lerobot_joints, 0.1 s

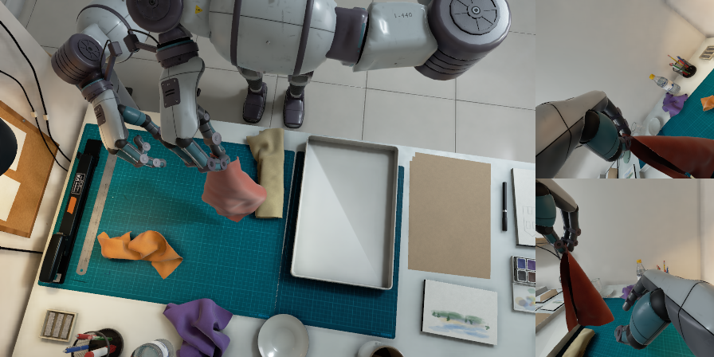R joints 19 14 11 113 58 -69 12, 642 -196 203, 12 74 -66, 98 0 18, 19, tips 21 31 153, 23 86 155, 9 55 93. L joints 98 16 -87 107 28 -115 67, 693 -41 378, 20 51 -84, -98 3 -22, 0, tips 22 -51 151, 30 -70 153, 6 -69 153. Torso joints 529. Base. Camera 924 79 1038, -29 -3 -96, -14 99 1
{"right_j1.pos": 19.2, "right_j2.pos": 14.0, "right_j3.pos": 10.5, "right_j4.pos": 113.2, "right_j5.pos": 58.5, "right_j6.pos": -68.6, "right_j7.pos": 11.9, "right_grip.pos": 16, "right_thumb_x.pos": 20.8, "right_thumb_y.pos": 30.9, "right_thumb_z.pos": 153.3, "right_index_x.pos": 22.8, "right_index_y.pos": 86.0, "right_index_z.pos": 155.1, "right_middle_x.pos": 8.8, "right_middle_y.pos": 54.6, "right_middle_z.pos": 92.8, "left_j1.pos": 97.7, "left_j2.pos": 16.2, "left_j3.pos": -86.7, "left_j4.pos": 107.0, "left_j5.pos": 27.9, "left_j6.pos": -115.1, "left_j7.pos": 66.7, "left_grip.pos": 0, "left_thumb_x.pos": 21.6, "left_thumb_y.pos": -51.4, "left_thumb_z.pos": 150.8, "left_index_x.pos": 30.1, "left_index_y.pos": -70.1, "left_index_z.pos": 153.0, "left_middle_x.pos": 5.9, "left_middle_y.pos": -68.5, "left_middle_z.pos": 152.9, "t1.pos": 528.8, "forward.pos": 0.0, "left.pos": 0.0, "turn_left.pos": 0.0}

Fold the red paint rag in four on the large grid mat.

{"right_j1.pos": 19.3, "right_j2.pos": 14.0, "right_j3.pos": 10.5, "right_j4.pos": 113.2, "right_j5.pos": 58.5, "right_j6.pos": -68.7, "right_j7.pos": 11.9, "right_grip.pos": 16, "right_thumb_x.pos": 21.0, "right_thumb_y.pos": 30.7, "right_thumb_z.pos": 153.3, "right_index_x.pos": 21.8, "right_index_y.pos": 85.4, "right_index_z.pos": 155.1, "right_middle_x.pos": 8.7, "right_middle_y.pos": 54.8, "right_middle_z.pos": 93.4, "left_j1.pos": 104.4, "left_j2.pos": 13.7, "left_j3.pos": -94.1, "left_j4.pos": 104.2, "left_j5.pos": 35.5, "left_j6.pos": -115.2, "left_j7.pos": 69.5, "left_grip.pos": 0, "left_thumb_x.pos": 22.6, "left_thumb_y.pos": -55.5, "left_thumb_z.pos": 149.4, "left_index_x.pos": 29.9, "left_index_y.pos": -66.5, "left_index_z.pos": 151.7, "left_middle_x.pos": 5.9, "left_middle_y.pos": -68.4, "left_middle_z.pos": 152.8, "t1.pos": 528.3, "forward.pos": 0.1, "left.pos": 0.2, "turn_left.pos": 0.0}
